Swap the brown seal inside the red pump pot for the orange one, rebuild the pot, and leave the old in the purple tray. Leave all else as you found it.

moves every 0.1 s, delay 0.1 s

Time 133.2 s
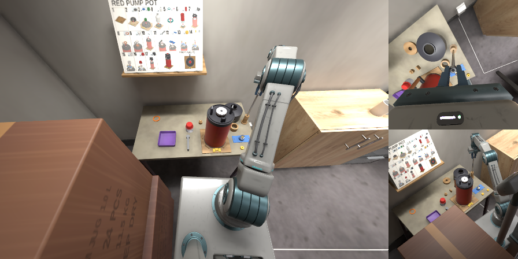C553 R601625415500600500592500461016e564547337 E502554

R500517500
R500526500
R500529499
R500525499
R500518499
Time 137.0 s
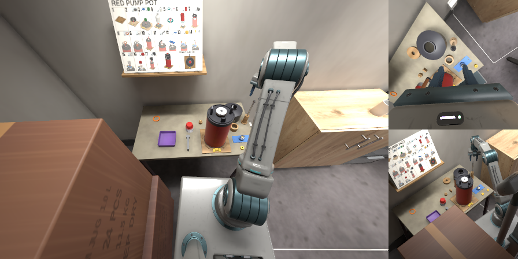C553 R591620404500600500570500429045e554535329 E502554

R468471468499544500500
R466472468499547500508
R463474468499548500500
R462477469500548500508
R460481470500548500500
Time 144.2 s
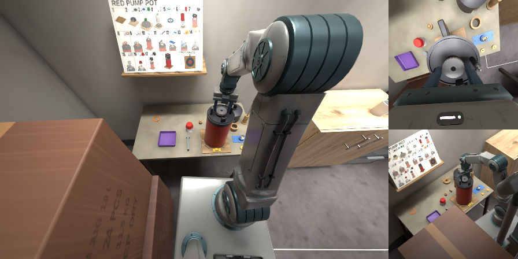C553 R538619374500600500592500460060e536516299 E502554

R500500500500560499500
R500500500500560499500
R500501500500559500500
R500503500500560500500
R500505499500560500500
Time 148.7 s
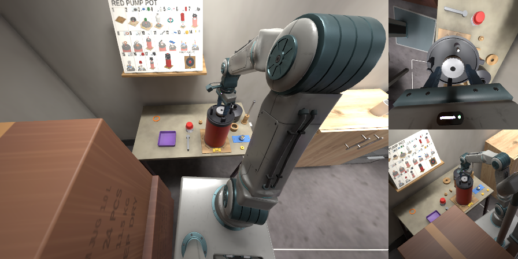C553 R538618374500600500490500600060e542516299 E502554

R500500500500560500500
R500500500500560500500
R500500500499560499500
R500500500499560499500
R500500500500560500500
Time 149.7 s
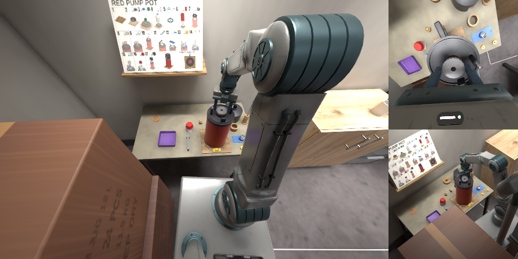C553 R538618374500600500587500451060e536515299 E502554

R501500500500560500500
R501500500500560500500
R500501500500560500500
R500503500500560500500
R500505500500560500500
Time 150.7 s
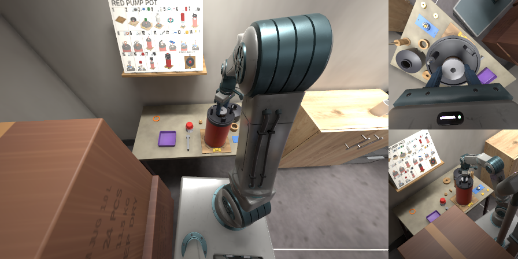C553 R538620374500600500429500430054e530516300 E502554

hold
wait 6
R500498500500476500500
R500498500500451500500
R501498500500440501500
R500498500500440501500
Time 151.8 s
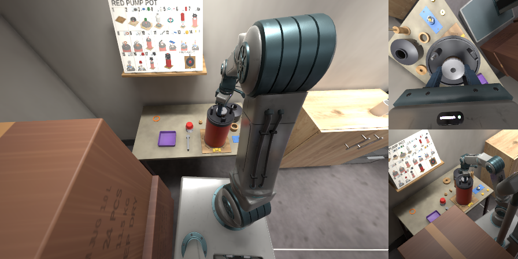C553 R538620374500600500466500406054e532516299 E502554

R500498500500440501500
R500498500500440501500
R500498500500440500500
R500498500500440500500
R500498500500440501500
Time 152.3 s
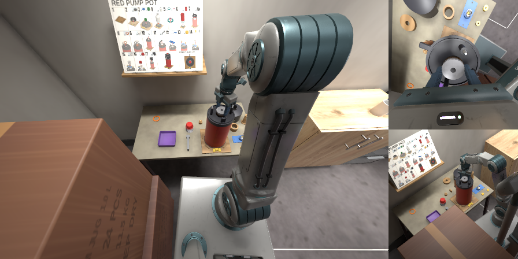C553 R538620374500600500568500426054e536516299 E502554

R500498500500440501500
R500498500500440501500
R500498500500440501500
R500498500500440501500
R500498500500440501500
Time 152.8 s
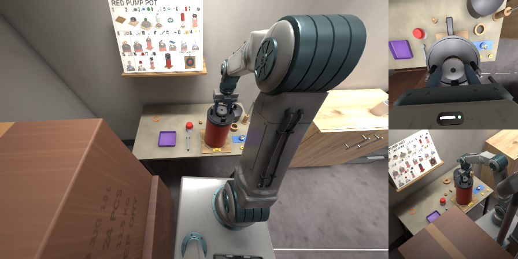C553 R538620374501600500597499526054e539516299 E502554

R499498500500440501500
R499498500500440501500
R500498500500440501500
R500498499500440501500
R500498499499440501500
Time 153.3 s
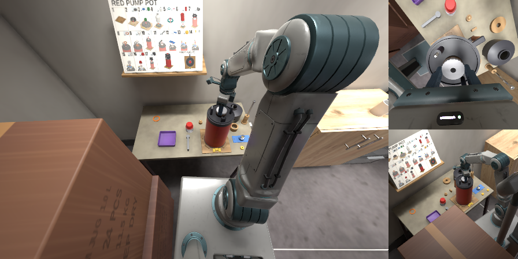C553 R538620374500600501521499598054e543516299 E502554

R500498500499440501500
R500498500500440500500
R500498499500440500500
R500498499500440500500
R500498500500444500510
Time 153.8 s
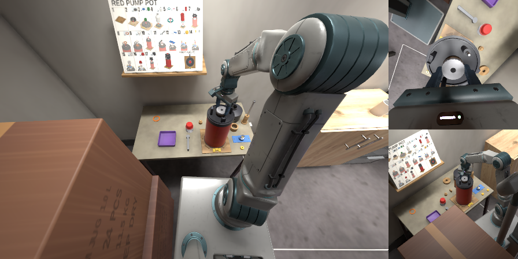C553 R538619374500600500423500564054e546516299 E502554

R500498500500464500506
R500498499500486500500
R500500499
R500500500500504500500
R500498500500524500500
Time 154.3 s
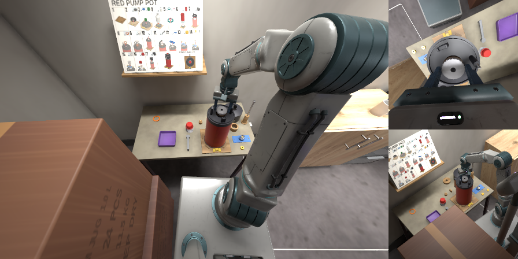C553 R538619374500600500404500527060e547516299 E502554

R500495500499546500500
R500496500499558500500
R500499500500560500500
R500500500500560499500
R500499499500560499500
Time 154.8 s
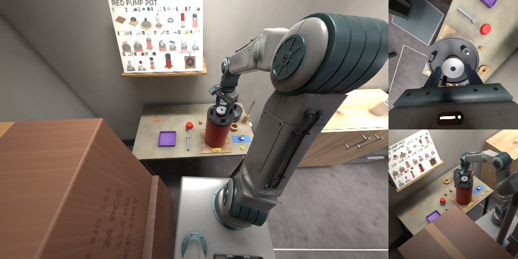C553 R538618374500600500459500591060e544515298 E502554

R500500500500560500500
R500500500500560500500
R500500500499560500500
R500500500499560500500
R500500500500560500500
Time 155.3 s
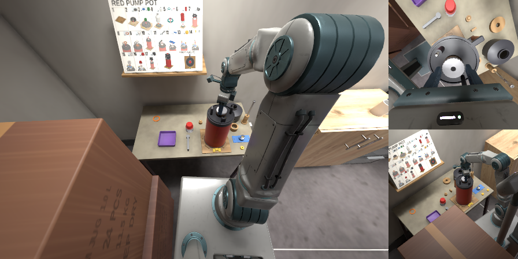C553 R538617374500600500562500579060e541515298 E502554

R500500500500560499500
R500500500500560499500
R500500500500560500500
R500500500500560500500
R500499499500560500500
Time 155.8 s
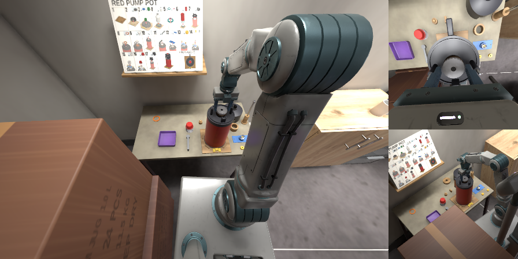C553 R538618374500600500598500481060e538515298 E502554

R500500500499560500500
R500500500500560500500
R500500500500560500500
R500500500500560500500
R500503500500560500500
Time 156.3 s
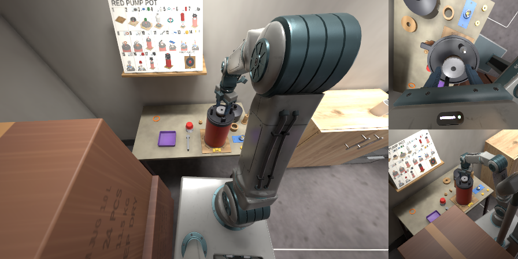C553 R538617374500600500529500404060e535515298 E502554

R500505500500560499500
R500504500500560499500
R500502500500556500486
R501500500500536500500
hold
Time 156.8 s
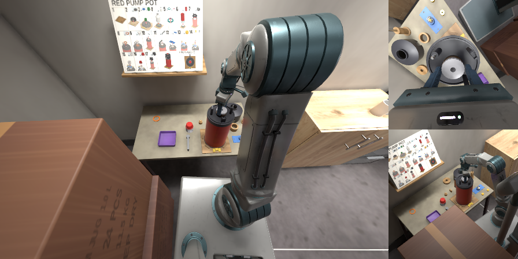C553 R538619374500600500432500427055e532516299 E502554

R500500499500502500500
hold
hold
R500499500500475500500
R500499500500451500500
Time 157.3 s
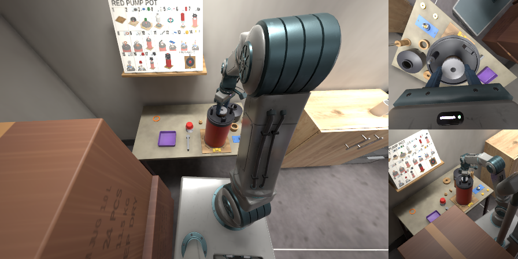C553 R538619374500600500438500422055e532516299 E502554

R500499500500441500500
R500499500500440500500
R501499500500440501500
R501499500500440501500
R500499500500440500500
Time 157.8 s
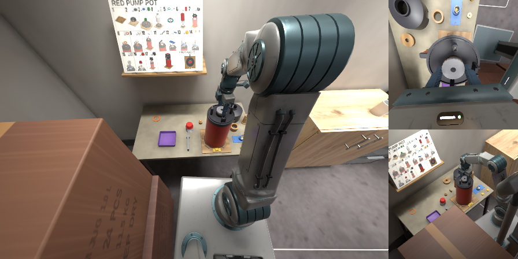C553 R538619374500600500540500408055e536516299 E502554

R500499500500440500500
R500499500500440501500
R500499500500440501500
R500499500500440501500
R500499500500440501500
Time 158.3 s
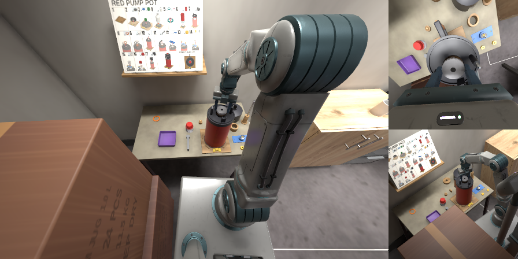C553 R538619374500600500600500493055e539516299 E502554

R500499500500440501500
R500499500500440501500
R499499500500440501500
R499499500500440501500
R499499500500440501500
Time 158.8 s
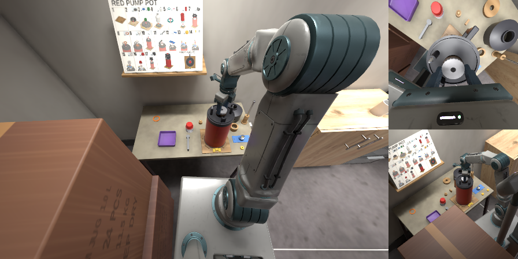C553 R538619374501600500552499585055e542515299 E502554

R499499500499440501500
R499499500499440501500
R500500500500440501500
R500500500500440501500
R500500499500440501500
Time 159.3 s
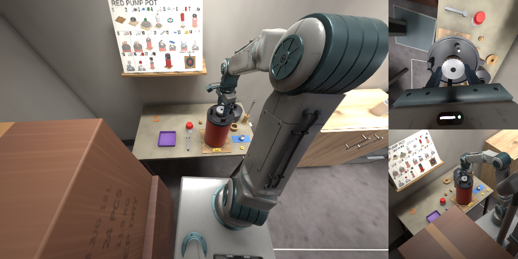C553 R538618374500600500448500585055e546516299 E502554

R500500500500440500500
R500500500500444500500e503500500
R499499500500464500500
R499499500500486501500
R500500499
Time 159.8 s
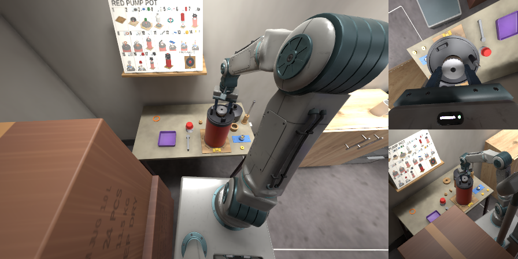C553 R538618374500600500403500526055e547516299 E502554

hold
R500500499500500500500
R500498500
R500496500
R500495500
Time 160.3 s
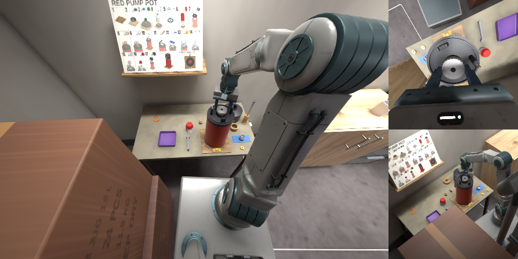C553 R538618374500600500403500526055e547516299 E502554

R500496500
hold
R500499500
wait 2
R500490500
R500480500
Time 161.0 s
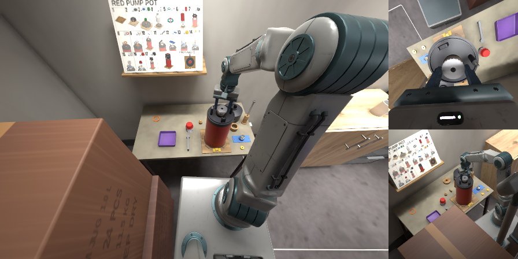C553 R538617374500600500403500526055e547515298 E502554

R500472500
R499469502
R493467508
R484466514500501500500
R470473517500504500500
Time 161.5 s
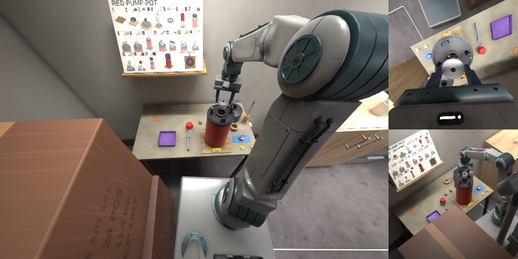C553 R536601377500600500404500526055e545514294 E502554

R458483516500509500500
R451498512500513500500
R449510507500515500500
R450520503500517500500
R451525501500519500500
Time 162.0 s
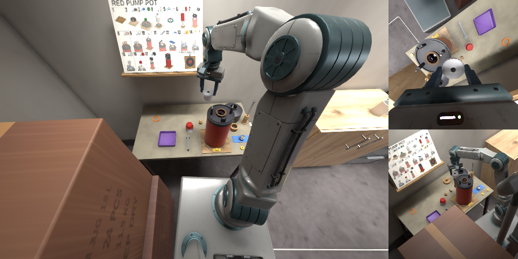C553 R513598383500600500411500545055e540517303 E502554

R452528499500520500500
R454529498500521500500
R455530498500523500500
R456532498500524500500
R456533498500525500500
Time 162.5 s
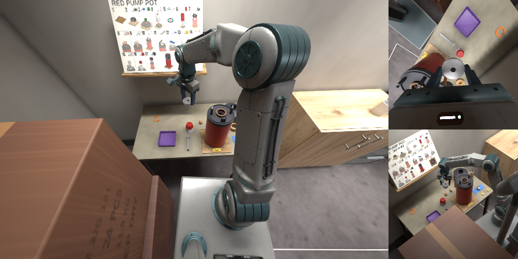C553 R488613382500600500435500576055e530523314 E502554

R457533497500525500500
R458533497501525500500
R458534497501525500500
R458534498500525500500
R458535498500525500500
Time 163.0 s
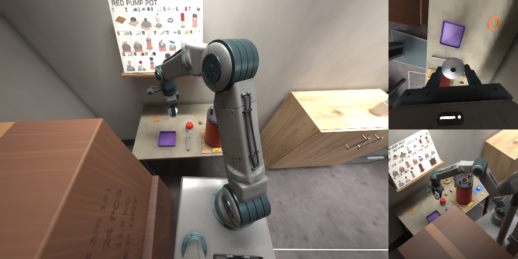C553 R466631381500600500475500597055e514533323 E502554

R459536499500524500500
R459536499501524500500
R460536500501523500500
R460536499500522500500
R460537500500520501500
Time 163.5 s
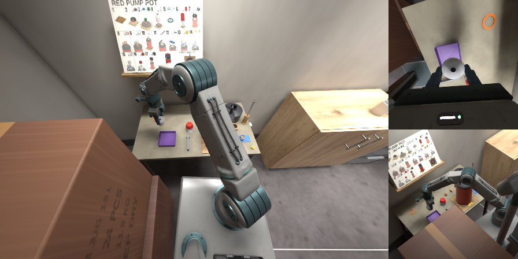C553 R444650381501600500518500598055e495548328 E502554

R461538501501519501500
R463539502501517500500
R466540503500515500500
R474543503500512501500
R485542502500508501500
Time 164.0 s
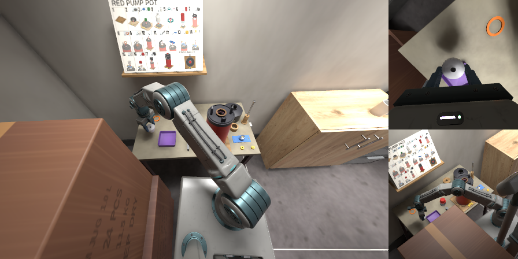C553 R425671382501600499548500588055e479570331 E502554

R494535501
R498525501501501500500
R500513500
R501504499500500500500
hold
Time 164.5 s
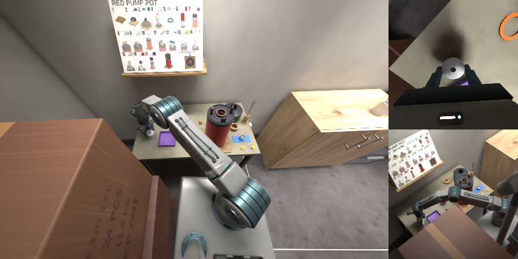C553 R422685382500600500552500585055e477579332 E502554

hold
R500500500
R500502500
R500504500
R500505501
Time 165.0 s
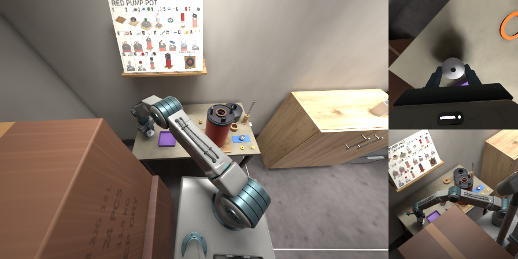C553 R422686382500600500552500585055e476579332 E502554

R500505501
R500500500
hold
hold
hold
hold
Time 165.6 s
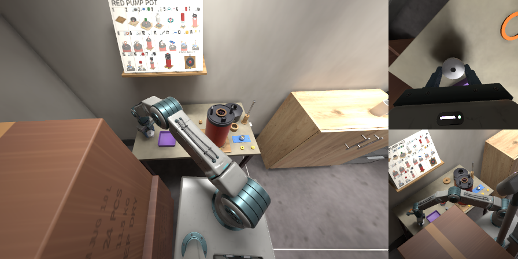C553 R422686382500600500552500585055e476580333 E502554

hold
R501500500500500500513
hold
hold
R500499500
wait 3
R500488500
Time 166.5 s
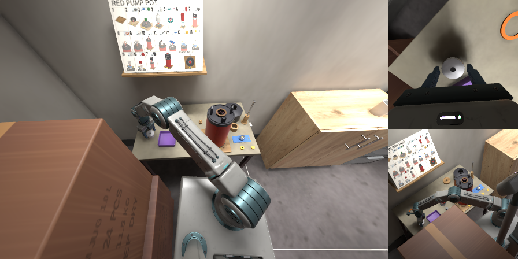C553 R422686382500600500552500585068e476580333 E502554

R500475500
R500466500
R502467499
R508472500
R518476499500501500500
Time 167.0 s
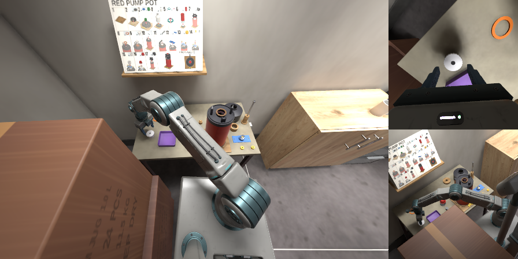C553 R422672382500600500552500585068e479569330 E502554

R531475499500502500500
R540471499500502500500
R545469499500503500500
R547469499500503500500
R547468499499503500500
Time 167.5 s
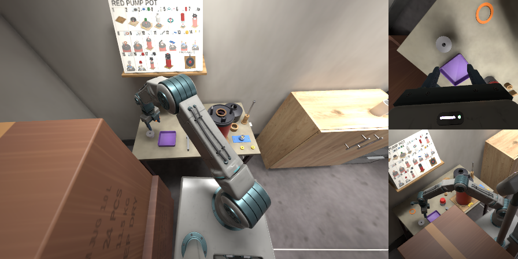C553 R441658381500600501556500583068e493549327 E502554

R546468499499504500503
R545467499500504499500
R545467500500504499500
R545466500499504499500
R546467501499504500500
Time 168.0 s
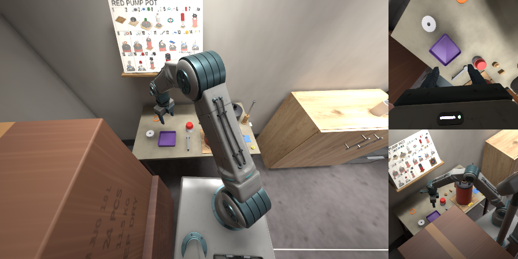C553 R465641381500600501561500579071e509533320 E502554

R545466500500504500500
R545466500500505500500
R545466500500505499500
R545466501500504499500
R544466500499504500500
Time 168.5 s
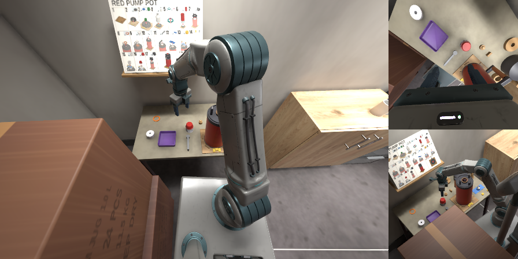C553 R489623381500600501567500574071e523522310 E502554

R545467499499504500500
R546468499500504500500
R547469497500504499500
R548472495500504499500
R549477494499503500500
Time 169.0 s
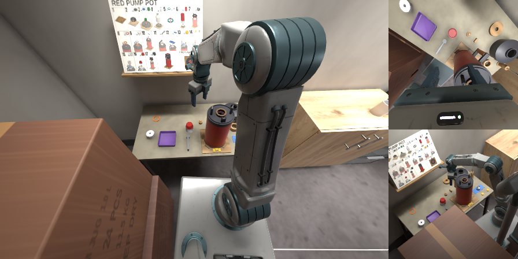C553 R513606380500600501572500569071e533516299 E502554

R551485491499503500500
R550494489500503500500
R539507489
R525518492
R512531496
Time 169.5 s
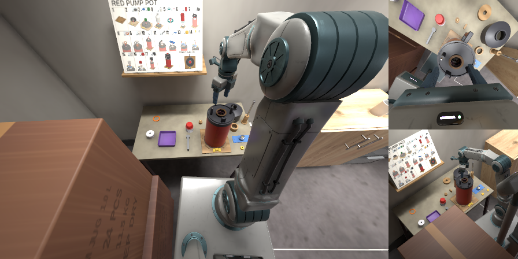C553 R536603375499600500575500566071e538514293 E502554

R504538499500501499500
R500536500
R500528500500500500500
R500515499
hold
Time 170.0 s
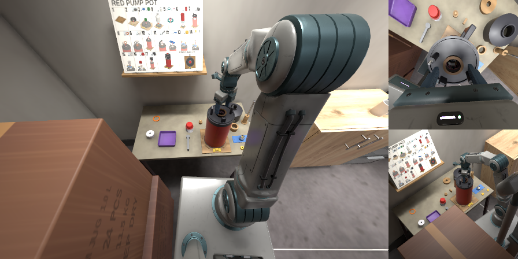C553 R538620374500600500576500565071e538516299 E502554

hold
hold
R500506500
R500510500
R500508500
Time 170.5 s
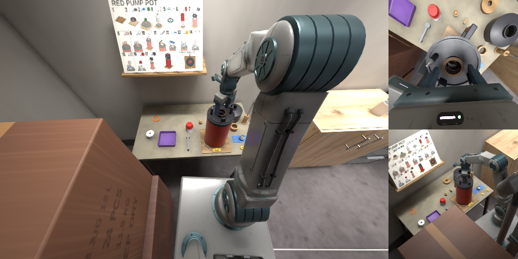C553 R538622374500600500576500565071e538516301 E502554

hold
hold
R500500500500500500478
hold
hold
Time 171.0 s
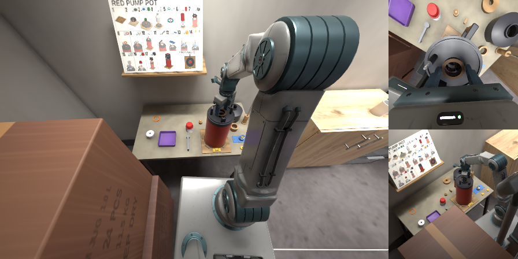C553 R538623374500600500576500565050e538516301 E502554

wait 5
R500501500
hold
hold
R500490500
R500477500
R497463502
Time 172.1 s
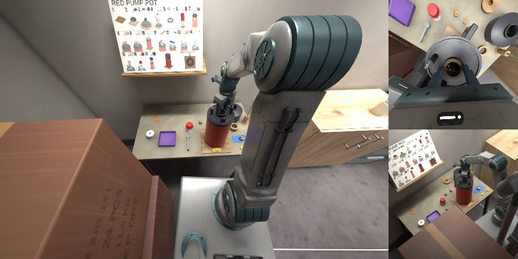C553 R538618374500600500576500565049e538515299 E502554

R492457504
R479459509
R466466512
R455480510
R449495506500501500500
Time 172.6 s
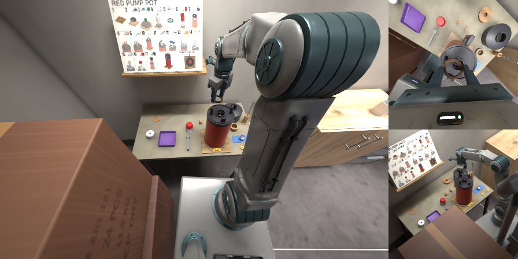C553 R525600378500600500576500565049e536514296 E502554

R448510502
R449521499500501500500
R453528498
R456533497e480509516
R459536496500501500500
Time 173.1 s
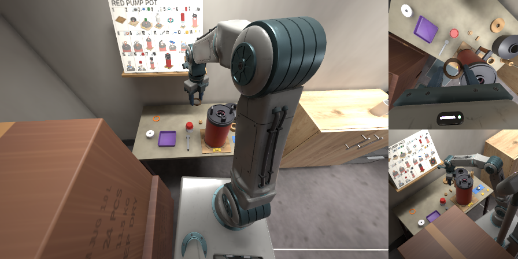C553 R499611378500600500577500564049e527518303 E502554

R460538495
R462540495
R464542496
R465543497500501501500
R466543497
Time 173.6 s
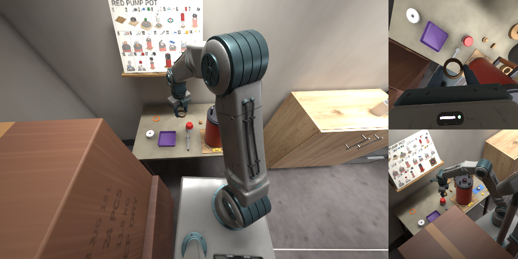C553 R479633376500600500577500563049e516526313 E502554

R468544497
R469545497
R470546497500501500500
R471546498
R473548499
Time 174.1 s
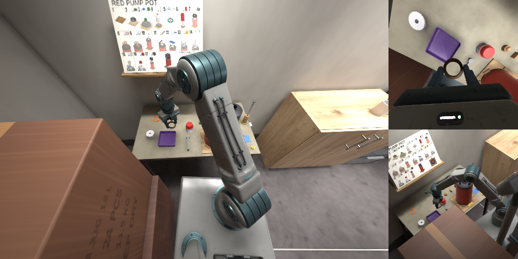C553 R463657375500600499578500562049e502539324 E502554

R475548499
R481546499
R488542499
R495535500
R499527500
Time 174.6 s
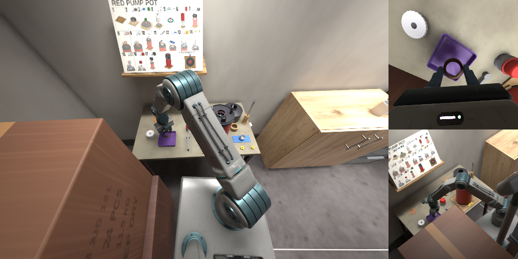C553 R454680375500600499578500562049e491555331 E502554

R500514500
hold
hold
R501500500
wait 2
R497503499
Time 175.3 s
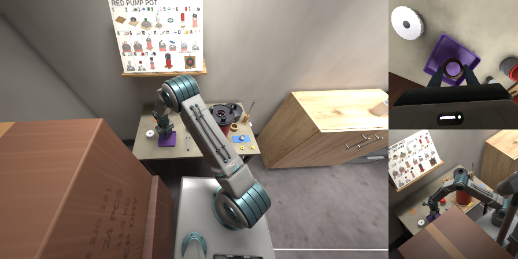C553 R454684375500600500578500562049e490558332 E502554

R495507499
R496513499
R499516500
R500516501
R500514500
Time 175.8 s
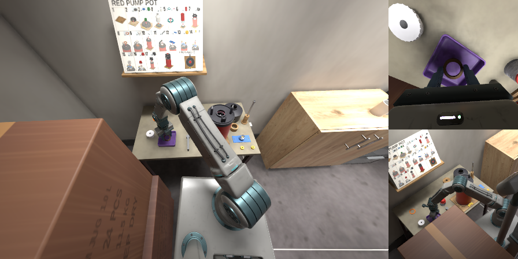C553 R452689375500600500578500562049e488563334 E502554

R500509500
hold
hold
hold
hold
hold
